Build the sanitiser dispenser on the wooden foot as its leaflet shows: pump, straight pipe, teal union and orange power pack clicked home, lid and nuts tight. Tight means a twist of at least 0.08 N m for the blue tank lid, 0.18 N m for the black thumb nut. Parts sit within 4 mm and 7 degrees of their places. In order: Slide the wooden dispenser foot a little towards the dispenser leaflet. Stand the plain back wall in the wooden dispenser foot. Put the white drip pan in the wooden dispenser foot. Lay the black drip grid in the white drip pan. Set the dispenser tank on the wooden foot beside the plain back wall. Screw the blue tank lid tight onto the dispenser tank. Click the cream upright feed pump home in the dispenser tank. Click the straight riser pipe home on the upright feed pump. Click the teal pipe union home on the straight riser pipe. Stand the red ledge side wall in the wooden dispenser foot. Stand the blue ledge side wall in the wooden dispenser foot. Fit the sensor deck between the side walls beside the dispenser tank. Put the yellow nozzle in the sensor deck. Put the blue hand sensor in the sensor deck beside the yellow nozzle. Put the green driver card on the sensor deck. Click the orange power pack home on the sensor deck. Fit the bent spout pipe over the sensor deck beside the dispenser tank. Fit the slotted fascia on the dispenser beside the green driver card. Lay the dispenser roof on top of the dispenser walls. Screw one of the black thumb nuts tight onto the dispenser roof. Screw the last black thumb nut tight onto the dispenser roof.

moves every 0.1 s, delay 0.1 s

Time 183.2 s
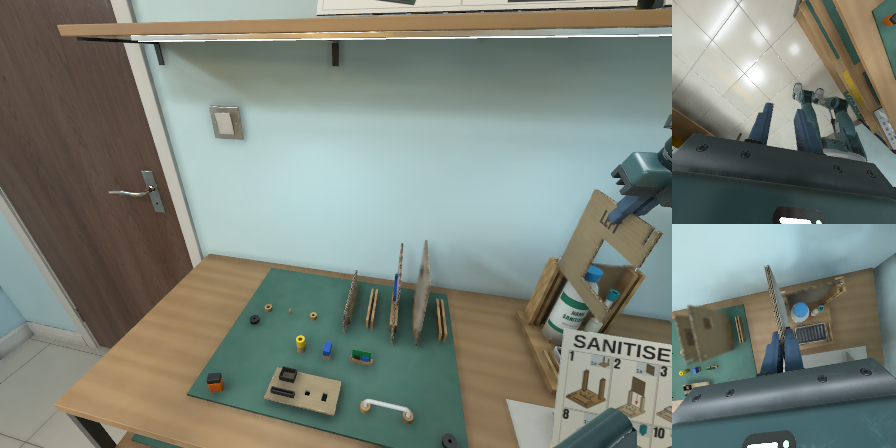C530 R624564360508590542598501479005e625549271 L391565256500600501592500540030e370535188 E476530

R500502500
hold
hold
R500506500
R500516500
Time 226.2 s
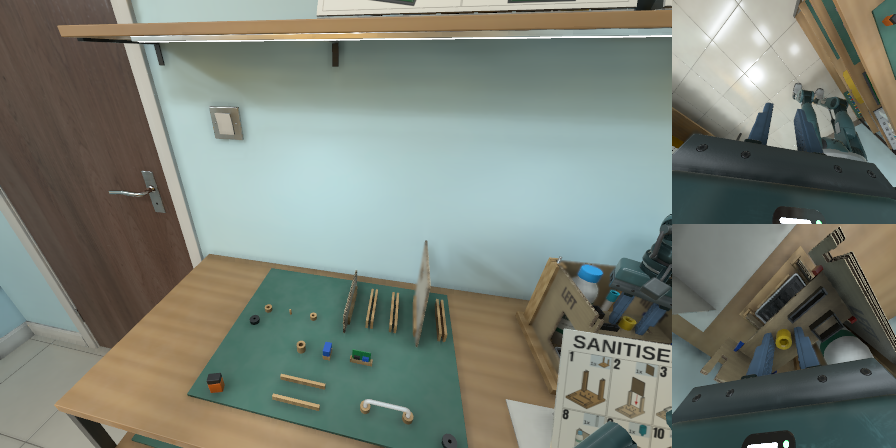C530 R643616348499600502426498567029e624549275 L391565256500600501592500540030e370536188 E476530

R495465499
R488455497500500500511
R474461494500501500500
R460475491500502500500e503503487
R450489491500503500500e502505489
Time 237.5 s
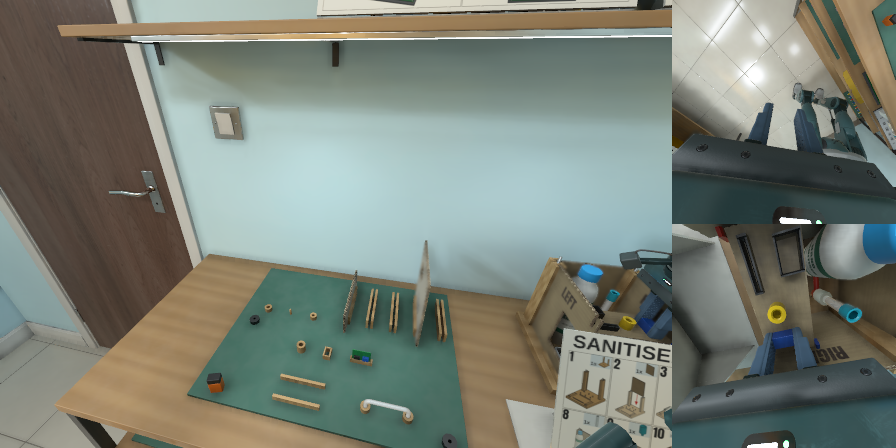C530 R652617346500600502520498598025e624549276 L391565256500600501592500540030e370536188 E476530

hold
hold
hold
hold
R500488500
R498475500
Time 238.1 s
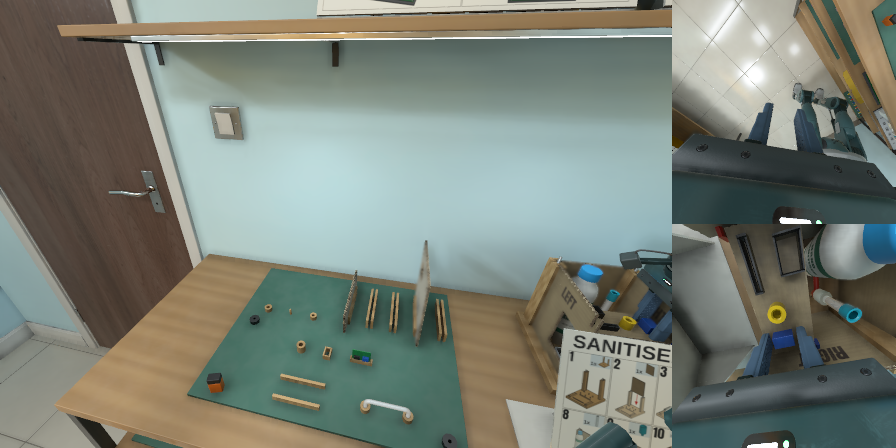C530 R652615346500600502520498598035e624549276 L391565256500600501592500540030e370536188 E476530

R492463499
R484459498500500500481
R470468496
R457481494499501500500e503503487
R450493493e502506488
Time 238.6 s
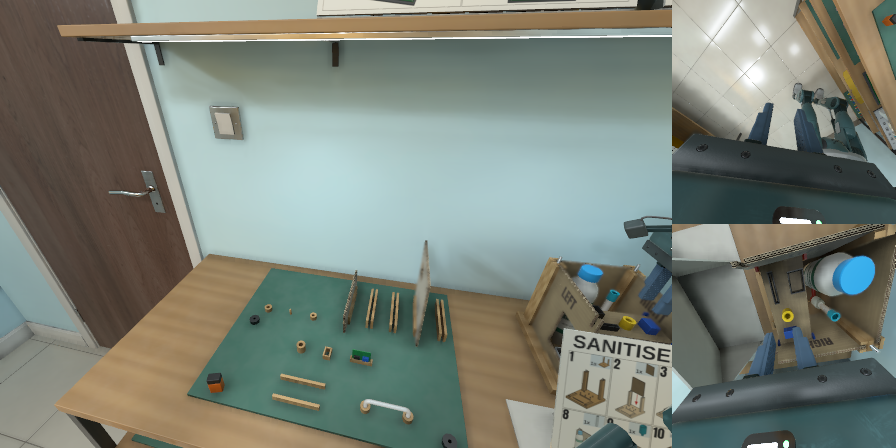C530 R639598344501600502520498598016e625549270 L391565256500600501592500540030e370536188 E476530

R448501493
R447506493
R447507493
R447506494500501501500
R447506495e499502505
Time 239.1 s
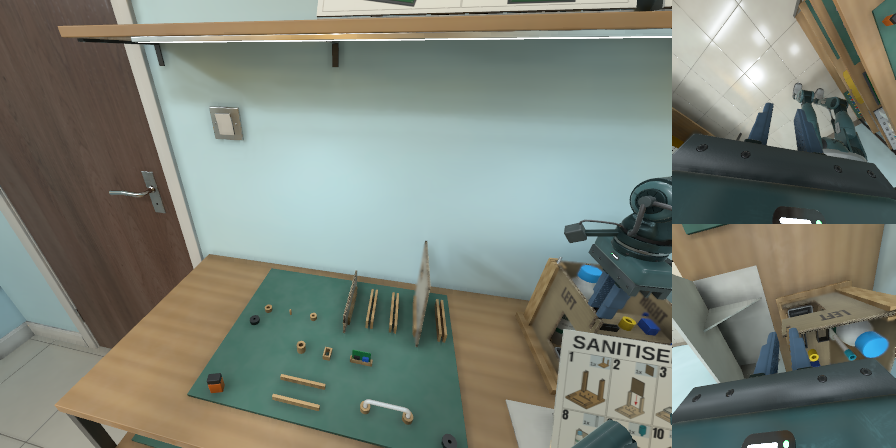C530 R611600341501600502521498598016e626550267 L391566256500600501592500540030e370536188 E476530

R447507496
R447508498
R448509499
R448509500499501500500
R448510502
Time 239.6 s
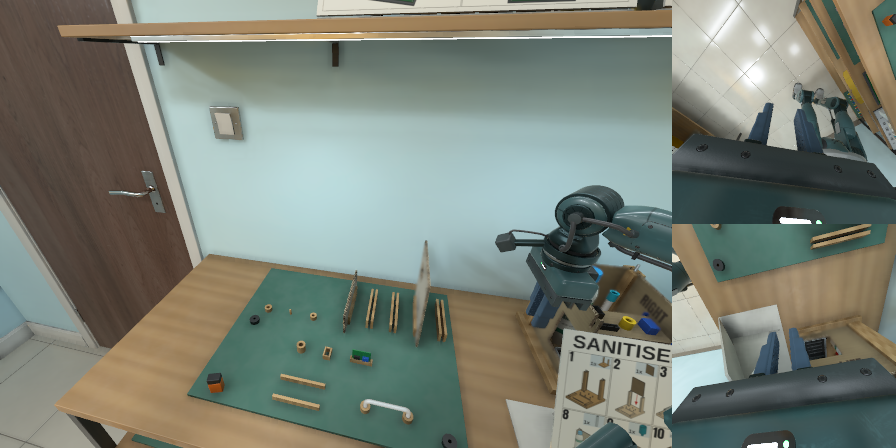C530 R580604340501600501522499597016e624548277 L391565256499600501592500540030e370536188 E476530

R449512504
R450512506
R450512508500501501500
R451514509
R452515511e473497540
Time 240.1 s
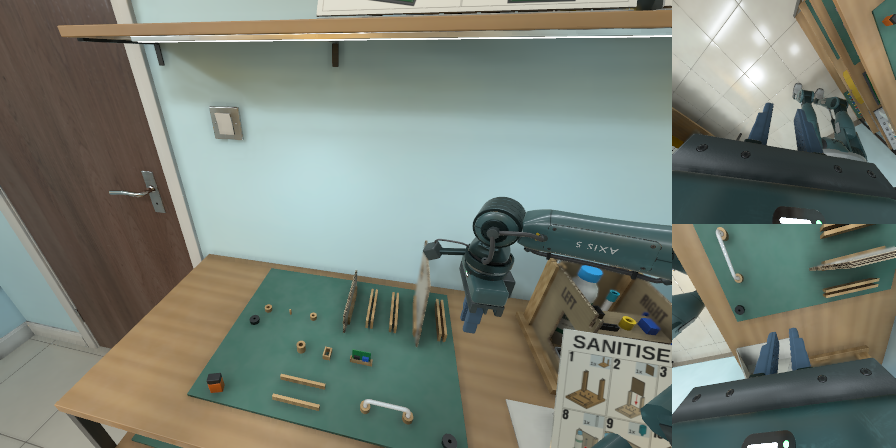C530 R556610344501600500523499597016e614546298 L391565256499600501592500540030e370536188 E476530

R451515512e468496540 Le500500499
R451515513
R452516514501501500500
R453517514
R456521513
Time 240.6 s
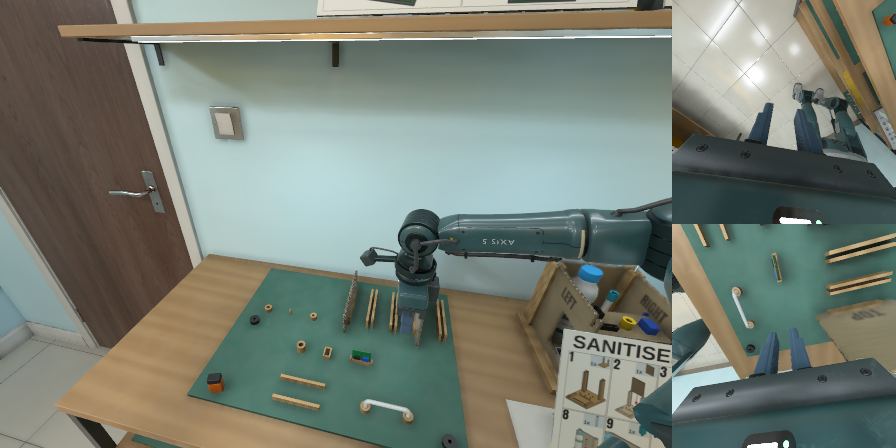C530 R529619351501600501524499597016e594547318 L391565256499600501592500540030e370536188 E476530

R460528512500500501500
R469536509
R479540506e471516512
R490532503e483512506
R497521501e493508502
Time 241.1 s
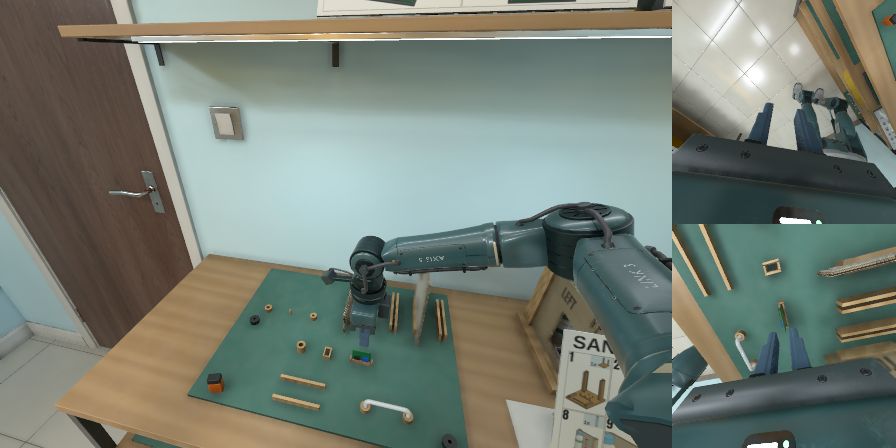C530 R515637355500600500524500597016e577554326 L391566256499600501592500540030e370536188 E476530

R500511501
R500506500
R500503500
hold
hold
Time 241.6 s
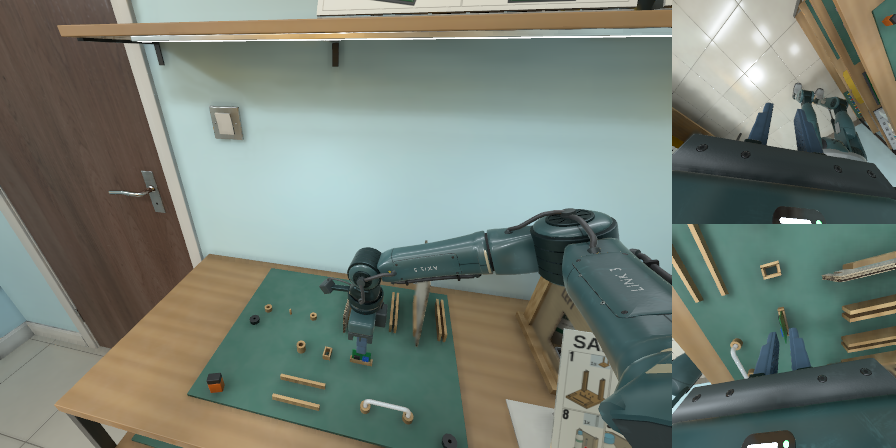C530 R514640356500600501524500597016e577555327 L391565256500600501592500540030e370536188 E476530

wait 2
R501507500501501499496
R501513499502501499500
R500516499
R500514500
R500509500
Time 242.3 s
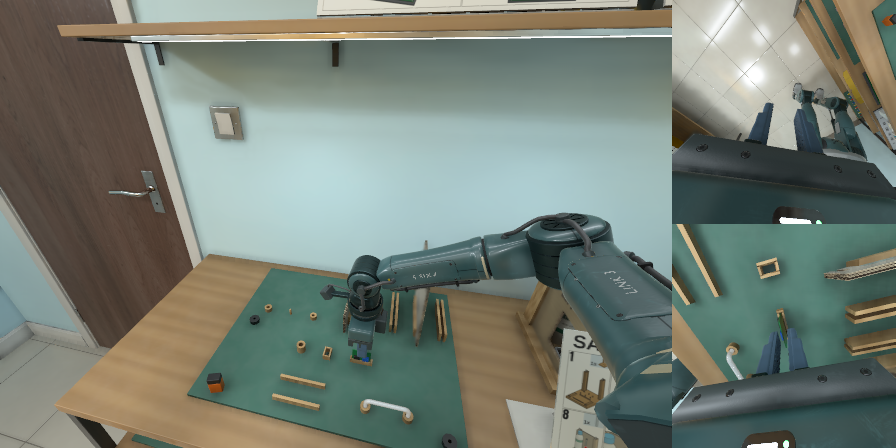C530 R515646356501600502525498597012e575558327 L391565256500600501592500540030e370536188 E476530

hold
hold
R500499500500500500496
hold
hold
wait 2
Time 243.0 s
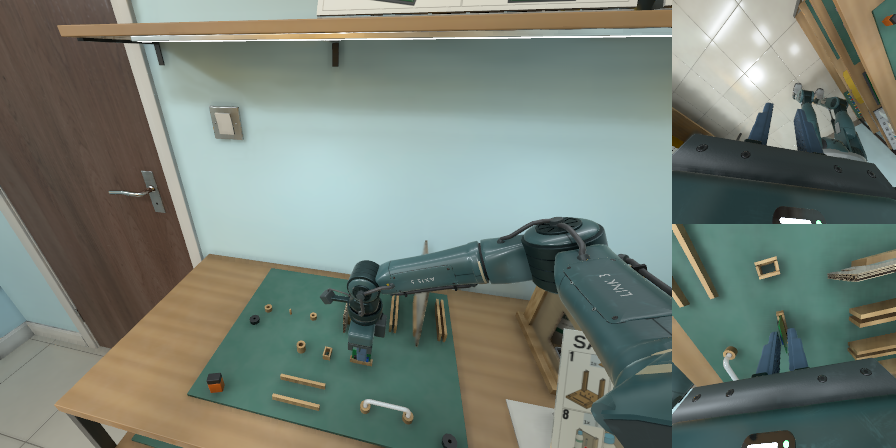C530 R515647355501600502525498597006e575558327 L391565256500600501592500540030e370536188 E476530

R500500500500500500497
hold
hold
hold
hold
R500488500
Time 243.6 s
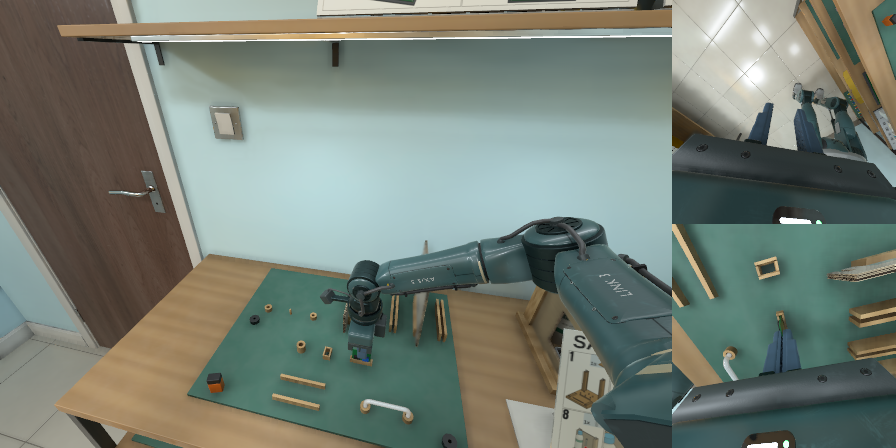C530 R515647356501600502525498597001e575558327 L391565256500600501592500540030e370536188 E476530

R502474499
R508461498
R517455496
R529458494
R539466492
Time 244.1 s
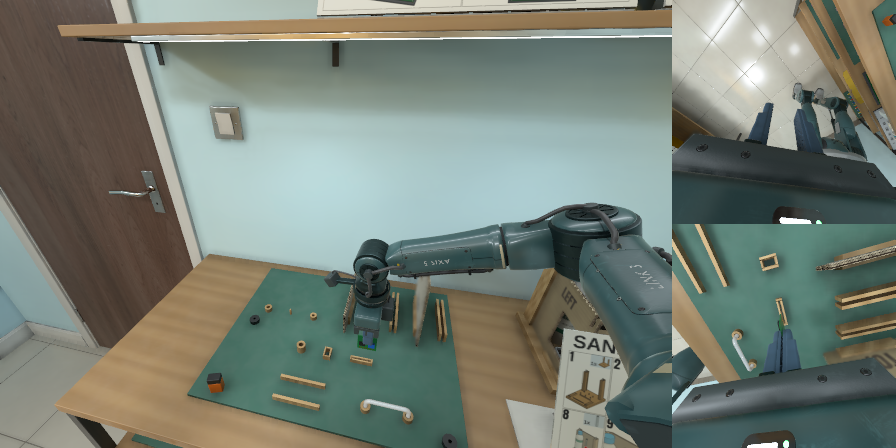C530 R520629354501600503525497597001e586550323 L391565256500600501592500540030e370536188 E476530

R546475491499499500500
R548480490
R550481490
R550482489
R550482489499499500500
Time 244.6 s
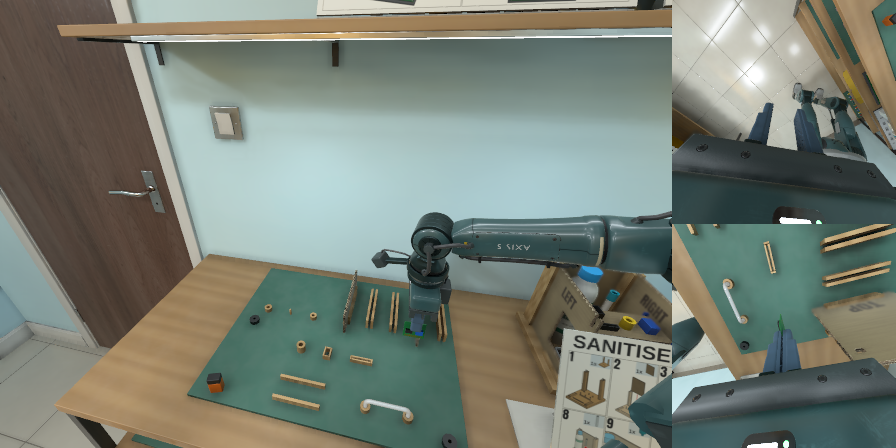C530 R545617349500600502524498597001e608546305 L391565256500600501592500540030e370536188 E476530

R550482490
R551481490
R550482489
R549482490499499499500
R549482491e513507463
